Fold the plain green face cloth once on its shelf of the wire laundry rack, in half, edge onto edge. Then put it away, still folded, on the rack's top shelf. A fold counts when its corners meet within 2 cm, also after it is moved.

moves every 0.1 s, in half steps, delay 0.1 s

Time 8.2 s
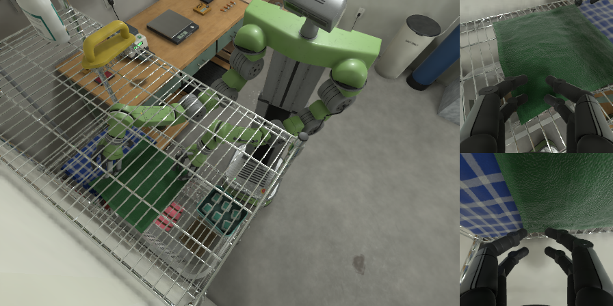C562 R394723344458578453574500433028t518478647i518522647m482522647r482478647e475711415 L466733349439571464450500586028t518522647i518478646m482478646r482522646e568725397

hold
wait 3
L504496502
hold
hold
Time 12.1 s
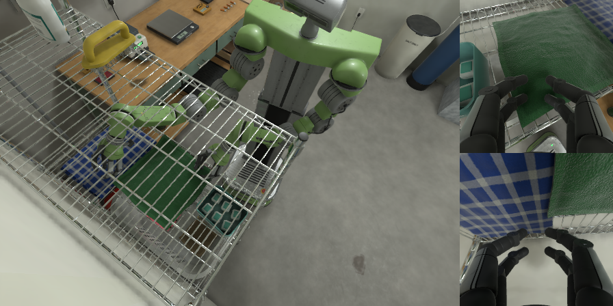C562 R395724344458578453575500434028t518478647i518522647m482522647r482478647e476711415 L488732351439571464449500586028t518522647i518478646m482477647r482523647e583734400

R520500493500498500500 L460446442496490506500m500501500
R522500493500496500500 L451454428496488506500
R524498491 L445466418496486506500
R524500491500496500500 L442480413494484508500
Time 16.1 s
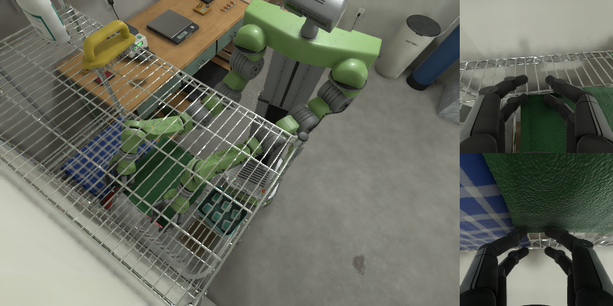C562 R405734334461578450579500439028t518478647i518522647m482522647r482478647e482718412 L453734298445559440427500568028t518522647i518478646m482478647r482522647e554702376

R504508502 L504508500
R504512500 L504508500
R502514500 L504512500
Rt501502500i500498500m500498500r500502500 L502514500t500498500i500502500m500502500r500498500
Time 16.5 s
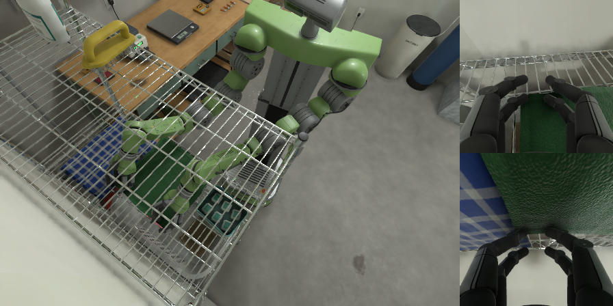C562 R405735334461577450579500439028t518478647i518522647m482522647r482478647e482719413 L453735298445558440427500568028t518522647i518478646m482478647r482522647e553701376

R504514498t501508497i500488496m500488496r500512496 L502514502t500496499i500504499m500505499r500495499
R504514496t501517494i500475490m500475490r500525490 L500514504t500489496i500515495m500516495r500484495
R506514496t500527487i500462479m500463479r500537479 L500514504t500497500i500503500m500503500r500497500
R506510496t500528484i500461473m500463474r500537474 L500512504t500493498i500509497m500509497r500489496
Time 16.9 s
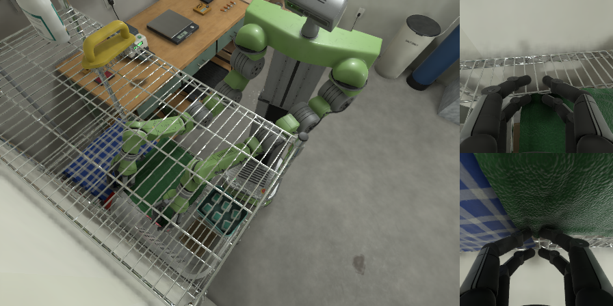C562 R406736334461577450579500439003t518490642i518509642m482506641r482494641e482719412 L452735298445558440427500568012t518515644i518487644m482487644r482516645e553700376

R506510496t500524487i500465477m500469479r500531479 Lt500503502i500496503m500497503r500504502
R506510496m500469479r500531479 L502512504t500499500i500501500m500501500r500497500
R506510496t500525485i500464474m500467477r500533477 L502512504t500489496i500516494m500516494r500482493
R506512496t501526484i500463473m500466476r500534476 L502512506t500498501i500501502m500500502r500499502
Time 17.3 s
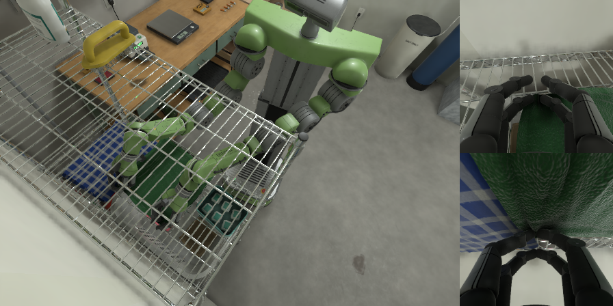C562 R407736333461577450579500439000t518491643i518507643m482505641r482495641e483719412 L451735299445558440427500568011t518514645i518487645m482489644r482514645e552699376

R506512496m500466475r500534475 L502512506t500500502i500499503m500498503r500505502
R506512496 L500512506t500500501i500500501m500503500r500496500
R506512494 L500512506t500486493i500520489m500520490r500479490
R506512494t500527484 L500512506t500497501i500503501m500502502r500498502
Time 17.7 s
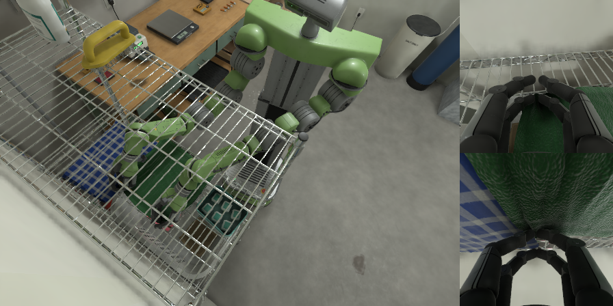C562 R408736332461577450579501439000t518491643i518507643m482505642r482495642e483720412 L451735299445558440427500568000t518509645i518493645m482491645r482511645e552698376

Lt500500502m500496502r500504502
Lt500499502i500500503
Ri500462472 L504514502t500495500i500504500
Rm500465474r500535474 Li500506500
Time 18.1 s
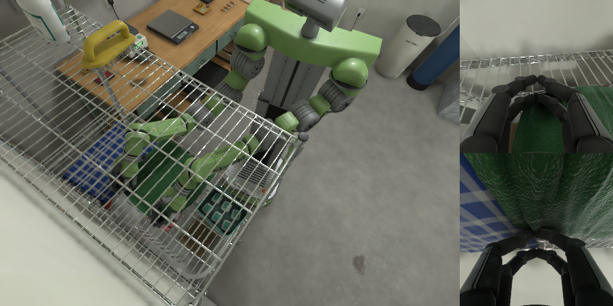C562 R408736332461577450579501439000t518491643i518507643m482505642r482495642e483720412 L450735300445558440427500568000t518508647i518494647m482490646r482512646e551697377

R504514498 Lt500494499i500506499
Lt500491496i500512494m500508497r500491497
Lt500478487i500531480m500527486r500473486
Lt500467477i500544463m500541471r500459471
Lt500465474i500547458m500543466r500456466
R504510498 L506510502
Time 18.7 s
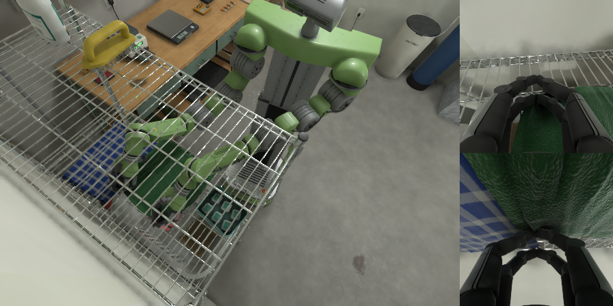C562 R408736332461577450579501439000t518491643i518507643m482505642r482495642e483720412 L450735300445558440427500568000t518504647i518495647m482492645r482510645e551697377

R506496502498500498500 L508496506
R510478508 L512478510500500500500
R517456523496502502500 L521456523498500502500
R526438537494502506500t500527483 L532442537494500506500
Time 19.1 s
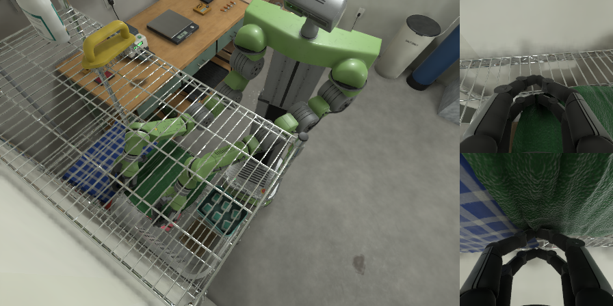C562 R409734332462578450579499439000t518491643i518507643m482505642r482495642e483720412 L451734300445559440427500568000t518504646i518495647m482493645r482509645e552700377

R540438554492500508500 L546442556492500508500
R549446566490500508500 L555448566490498510500
R553460572488500507500 L559460571490498510500
R553470574490502510500 L559472573490498510500
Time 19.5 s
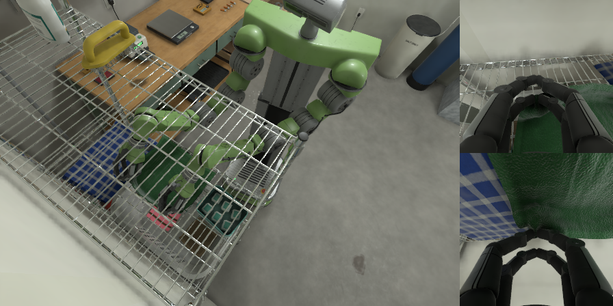C562 R415723342458572446579500438000t518491643i518507643m482505642r482495642e488724418 L458723310442553437426500568000t518504646i518495647m482493645r482509645e559715385

R553480574490502510500 L559482571490498510500
R553486574490500510500 L559488573488500509500
R555494574488500509500 L561496575488500509500
R557500576488500509500 L561502577488498509500
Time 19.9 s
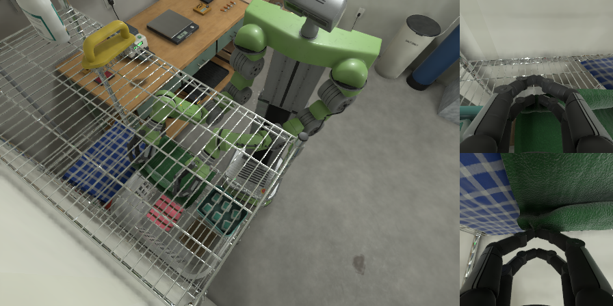C562 R426718357452564440578500438000t518491643i518507643m482505642r482495642e496734429 L470718325439543433426500567000t518504646i518495647m482493645r482509645e570729395

R557506576490500508500 L561508575490498512500
R555514574490500508500 L559516573490498512500
R549528566490500508500 L553530564490498510500
R542540556492500508500 L546540556492500508500
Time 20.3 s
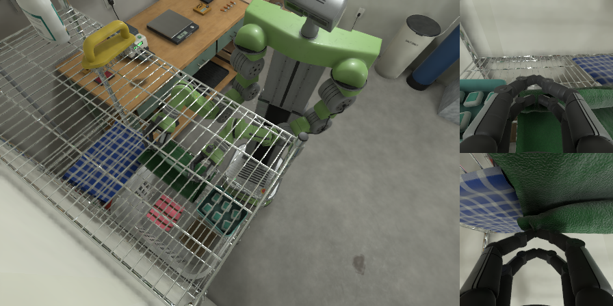C562 R437719373449556435578499438000t518491643i518507643m482505642r482495642e508745441 L482720340437533430426500567000t518504646i518495647m482493645r482509645e583741405

R530542539494500506500 L532544539494500504500
R519538525 L521542523496500502500
R509524512 L510528510
R504510504500502500500
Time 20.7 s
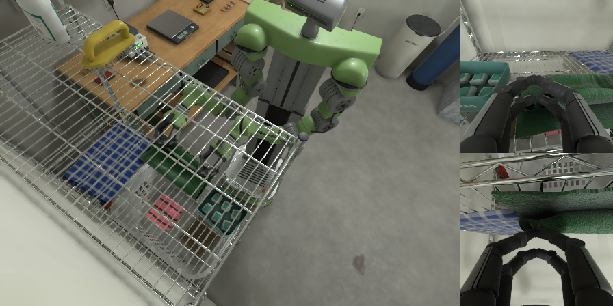C562 R443727381446550432578499438000t518492643i518507643m482505642r482495642e520753451 L489728349436528429426500567000t518504646i518495647m482493645r482509645e594749411

hold
hold
hold
hold
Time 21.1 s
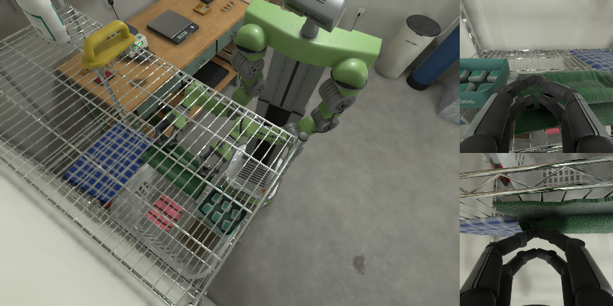C562 R443729382446551433578499437000t518492643i518507643m482505642r482495642e522753452 L489729349436527429426500567000t518504646i518495647m482493645r482509645e595750411

R498498502
R492498504e490504494 L502500500t500467475i500546459m500542467r500458467
Rt501518490i500472483m500476485r500524485e488506495 Lt500478485i500534474m500531480r500468480
Rt501499499i500497497m500500499r500500499 Lt500502496i500505493m500505496r500494495
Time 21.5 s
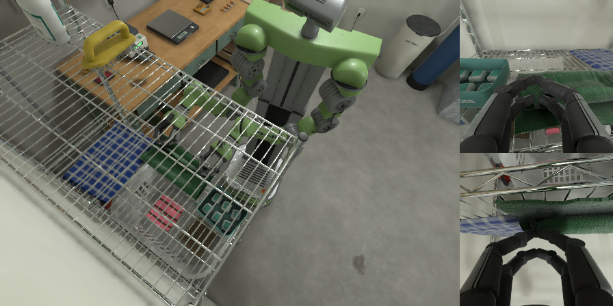C562 R442729382446551433578499437000t518492643i518508643m482505642r482495642e521754451 L489730349435527429426500567000t518504646i518495647m482493645r482509645e594750411

Rt500484503i500516503m500519504r500481504 Lt500520500i500482499m500484501r500514501
Rt500482503i500520503m500521504r500479504 Lt500520501i500479501m500480502r500517502
Rt500485503i500519504 Lm500479502r500518502
Rt500495501i500508502 Lm500491501r500508501
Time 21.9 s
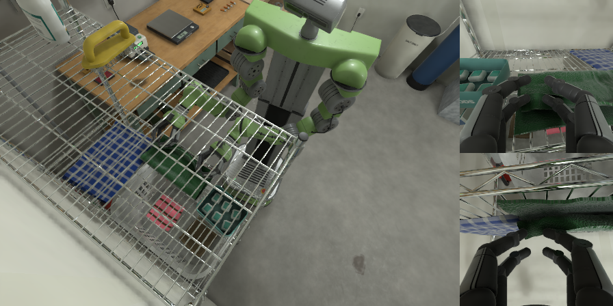C562 R442728382446551433578499437030t518476646i518522646m482521646r482479646e520754451 L489729349436527429426500567027t518523646i518480646m482478646r482522646e594751411

Lm500498500r500502500
Rt500501500i500499500 Li500498500r500499500
hold
L504496502
R504492506502500498500 L506488504502498498500
R506486510506500496500 L508482508506498494500
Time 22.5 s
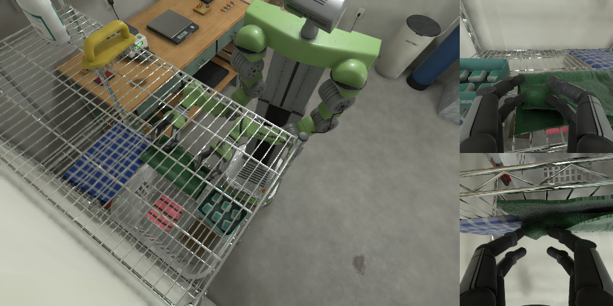C562 R442728382446551433578499437036t518474647i518526647m482526646r482474646e520754451 L489730349436527429426500567036t518526646i518474647m482473646r482526646e594751411

R505482514510500492500 L508478510512498491500
R507484514512500491500 L507480512515496487500
R505486512514500489500 L508482510517496485500
R506490510514500489500 L508488508517498485500
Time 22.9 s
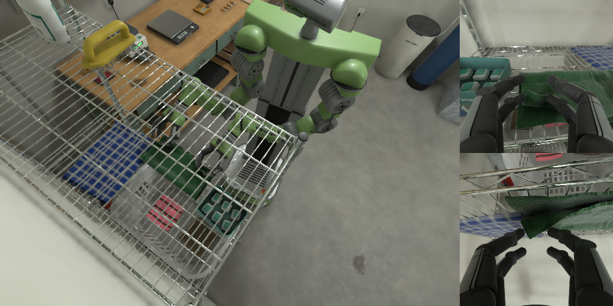C562 R443726385448557436578500437036t518474647i518526647m482526646r482474646e516750449 L490726351439537430424500565036t518526646i518474647m482473646r482526646e590747411

R506492508514500489500 L508490504519498487500
R506494508514500489500 L506492504519496487500
R504494506514500489500 L506492504519496485500
R504494506514498489500 L506494506517498485500
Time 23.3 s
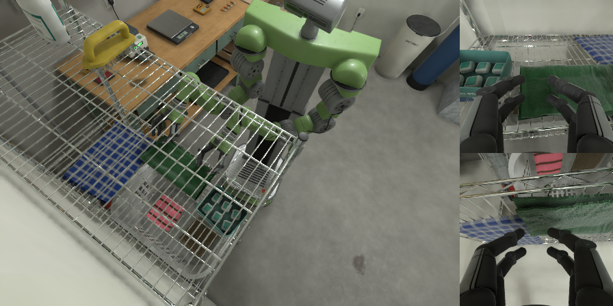C562 R443725387454568443578500437036t518474647i518526647m482526646r482474646e512744446 L491725352445551434423500564036t518526646i518474647m482473646r482526646e584740409

R504496504514498489500 L504494504517498487500
R504498502514500489500 L502496502517498487500
R502498502512500491500 L502496498517498487500
R502498502510500492500 L502498498514500489500
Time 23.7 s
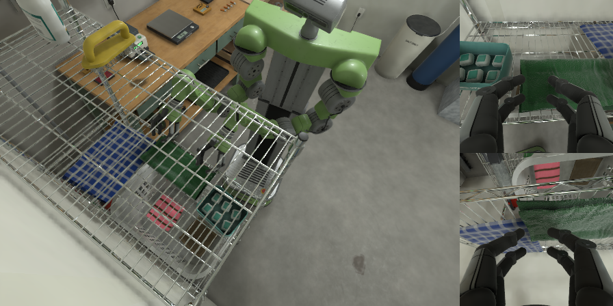C562 R444725387460577450578500437036t518474647i518526647m482526646r482474646e509737444 L491724353452564440422500563036t518526646i518474647m482473646r482526646e579733407

R502498500506500496500 L502498500508500494500
hold
hold
hold
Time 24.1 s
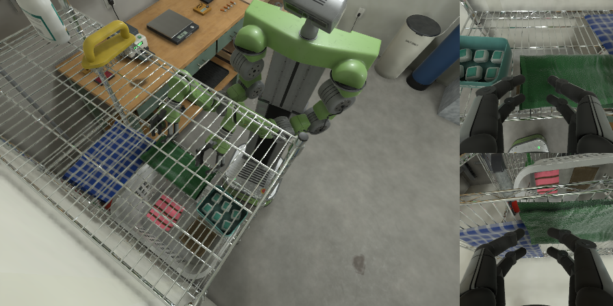C562 R443725387463581454578500437036t518474647i518526647m482526646r482474646e508734443 L491724353456571445422500562036t518526646i518474647m482473646r482526646e576729405

R504498502
hold
L502500500
hold
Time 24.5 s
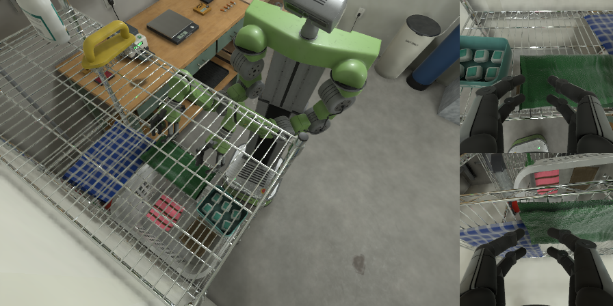C562 R444725387463581454578500437036t518474647i518526647m482526646r482474646e508734443 L491724353456570445422500562036t518526646i518474647m482473646r482526646e576729405

hold
hold
R497496482498498504500t500501499i500498499 L495498484500498500500t500497500i500503500m500504500r500497500
R488498461496496506500t500509497i500487496m500489497r500511497 L483498467500496500500t500492498i500513497m500512497r500488497
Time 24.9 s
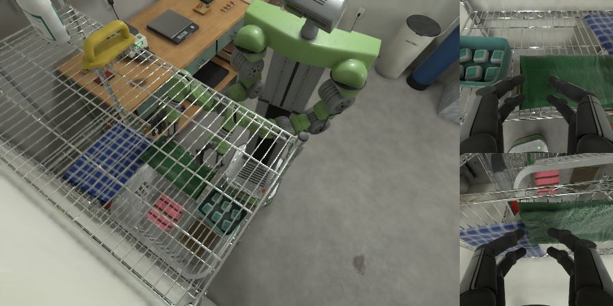C562 R443725387463581454578500438036t518474647i518526647m482526646r482474646e508734443 L491724353456570445422500562036t518526646i518474647m482473646r482526646e576729405

R476500445496494510500t500502500i500498500m500499500r500501500 L474500453500496500500t500499500i500502500m500501500r500499500
R471502439496494510500t500505499i500492498m500492498r500508498 L468500447500496500500t500495499i500507498m500506499r500493498
R469500433494496510500t500515495i500479492m500479492r500521492 L466500441500496500500t500502501i500496501m500497501r500503501
R469500435494498508500t500498501i500503501m500502501r500498501 L466500443t500502501m500498501
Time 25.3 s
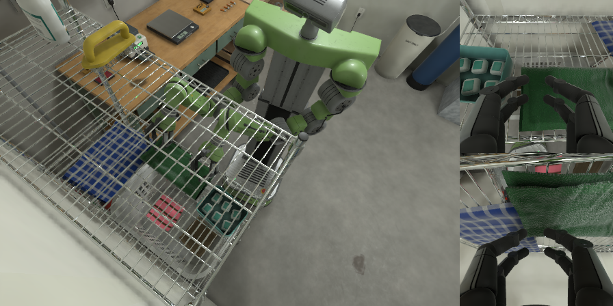C562 R438725375460577450580503441021t518480645i518517645m482519645r482481645e504735438 L485725342458571443420500560023t518520646i518481645m482480645r482519645e571726400

R470504441496498506500 L470504449498498502500
R474508449m500513505r500487505 L474508457r500502501
R480514461t500497501 L481514467
R483518471 L487518477500500502500
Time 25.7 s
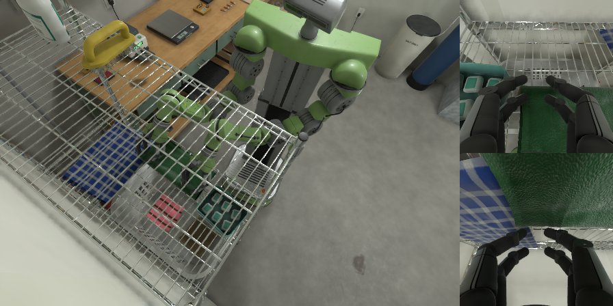C562 R431727363459575448581504441028t518477647i518521646m482522646r482478646e499735431 L478727331459571442419501558030t518523647i518478646m482477646r482523646e566721395

R491520486 L495520488
R498520496 L498518496
R506516506 L504516502
R509510512 L506512504
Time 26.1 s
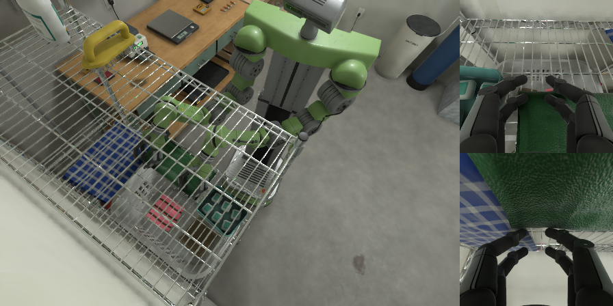C562 R429731360458575448581504441029t518477647i518522646m482523647r482477647e498736429 L476731329459571443419500558030t518523647i518477646m482477646r482523647e565722393

R511506514 L506510504
R511504512 L504506502
Ri500501500 L504504502
hold
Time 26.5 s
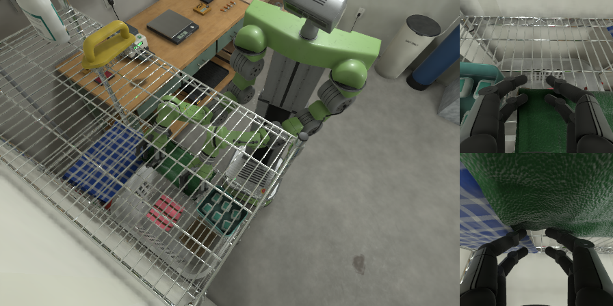C562 R430733362458574448581504441029t518477647i518522646m482523647r482477647e500739431 L477733329459570442419500558030t518523647i518477646m482477646r482523647e566724394

hold
R504498502
hold
R506502504 L504502502
R506506506 L502506500
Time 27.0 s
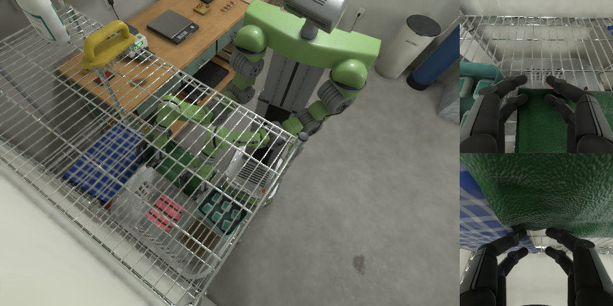C562 R430733362458574448581504441030t518477647i518523646m482523647r482477647e500739432 L477733329459570442419500558030t518523647i518477646m482477646r482523647e566724394

R506508504 L502508500
R504508502 L504506500
R504508500 L504508500
R502508502t500502500i500498501m500498500r500502500 L502510500t500498500i500502501m500502501r500498500
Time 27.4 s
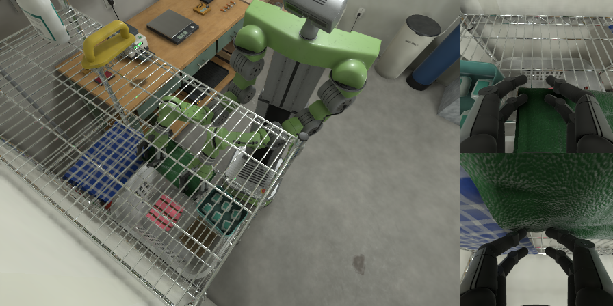C562 R431734363458574448581504441029t518477647i518523646m482523647r482477647e501740432 L477734329458570442419500558030t518523647i518477646m482478646r482523647e566724394

R500508502t500506499i500494499m500492498r500508498 L496508504t500496499i500505499m500504499r500494499
R498510502t500516494i500479492m500477491r500523491 L492508508t500488496i500516495m500515495r500483495
R496510502t501528487i500463481m500463480r500537480 L488510509t500497500i500503500m500503500r500496500
R494508504t501531482i500457472m500460473r500540473 L486508511t500494498i500510497m500509497r500489496
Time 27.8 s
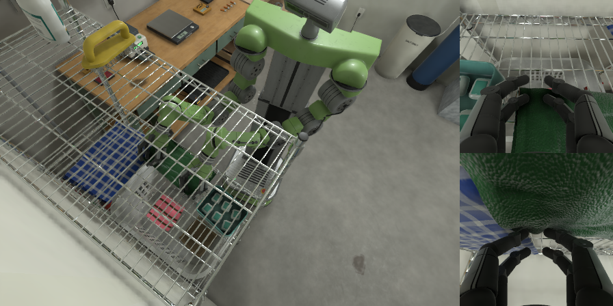C562 R431735363458574447581504441018t518484645i518517645m482513644r482487644e501740432 L476735330458570442419500558018t518517645i518484645m482483645r482518646e566724394

R494504506t500524487i500464477m500469479r500531479 L488506511t500503502i500497502m500496503r500503501
R496506506 L488506511t500499500i500502500m500501501r500497500
R496506506t500524486i500463476m500468478r500532478 L488506511t500489496i500516493m500516494r500482493
R494508506t500525484i500462474m500467476r500533476 L488508511t500498501i500501502m500501502r500499502
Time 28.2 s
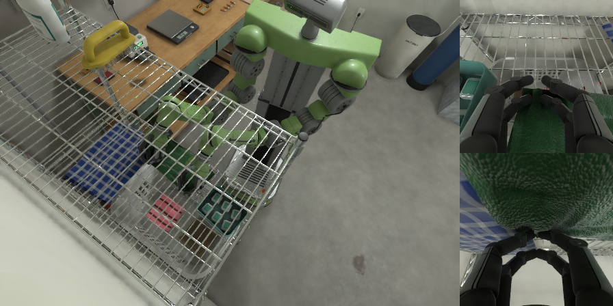C562 R430735364458574448581504441001t518492642i518509642m482505641r482495641e501740433 L473735332458570442419500558012t518516646i518487645m482485645r482515645e564723395

R494510504i500462473m500466476r500534476 L488506509t500500502i500498503m500495502r500505502
R494510504 L486506511t500501503i500497504
Rt500526484m500466475r500534475 L486508511t500497501i500502501m500497501r500504501
R494510504i500461473 L486508511t500495500i500504500
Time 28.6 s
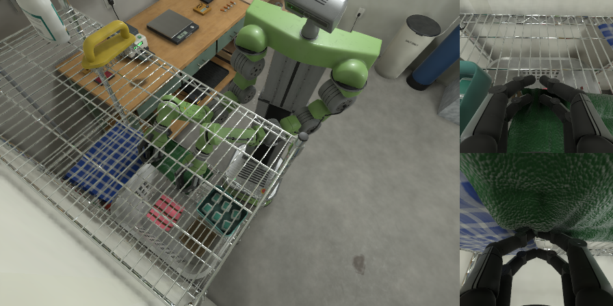C562 R429735364458574448581504441001t518492643i518509642m482505642r482495641e500740433 L470735334458570442419500558005t518512646i518491646m482484646r482514646e562722396

Rm500465474r500535474 Lt500495500i500505500m500499501
L496508504t500495500i500505500
Lt500495500i500505500
Lt500494499i500506499
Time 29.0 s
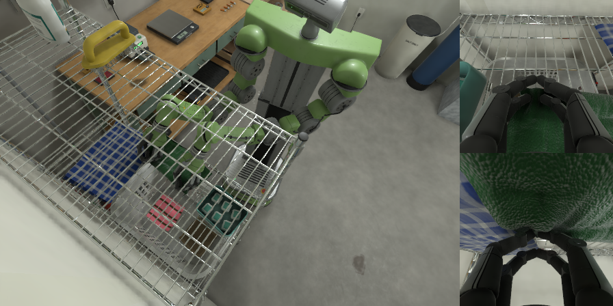C562 R429735365458574448581504441001t518492643i518509643m482505642r482495642e500740433 L468735335458570442419500558000t518507647i518494647m482483646r482515646e561721396

Rt500527483 L500510502t500492496i500511495m500509497r500493498
Ri500461472 Lt500481489i500527484m500525489r500477490
Lt500470480i500542468m500539477r500463477
Lt500465474i500548458m500542470r500459470
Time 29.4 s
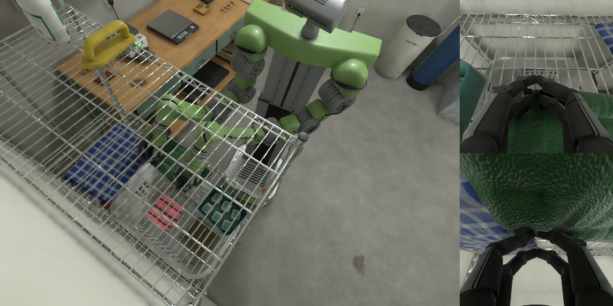C562 R429735365458574448581504441001t518492643i518509643m482505642r482495642e500740433 L468735336458570442419500558000t518504647i518495648m482489644r482509644e561721396

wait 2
Li500548458
R500506500e504498502 L500502500t500467475e502494500
R500494500e504486502 L500490500e502482500
R500476500e502470502 L500474500e500468500
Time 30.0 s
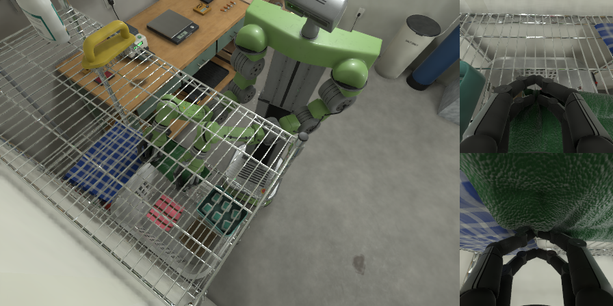C562 R429735365458574448581504441001t518492643i518509643m482505642r482495642e500740433 L468735336458570442419500558000t518503646i518495647m482491644r482508644e561721396

R500458500e500458500 L502456500e498458498
R504444502e498452498 L504442502e498452498
R506446502e498454498 L506444502e498452498
R506454502e498458500 L506454502e498456498
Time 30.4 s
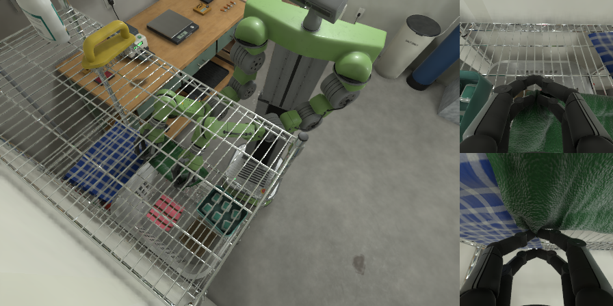C562 R428726365458574448581504441001t518492643i518509643m482505642r482495642e500732433 L467726335459571442419500559000t518503646i518495647m482491644r482508644e561713396

R504470502e502464502 L506470502e500462500
hold
R502498500
hold
